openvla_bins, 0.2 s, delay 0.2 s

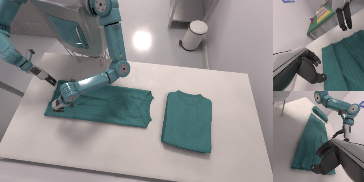R -549 -65 847, -1 40 92, 85 48 -20, 38, tips 15 20 124, 21 73 126, 4 74 125. L -411 97 776, -1 40 92, 95 -28 13, 38, tips 15 -20 124, 21 -73 125, 4 -73 125. Base. Camera 860, 1 -40 -92

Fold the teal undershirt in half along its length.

129 127 129 128 126 123 101 128 128 128 128 128 128 128 128 128 121 128 128 128 130 132 101 128 128 128 128 128 128 128 128 128 128 128 128
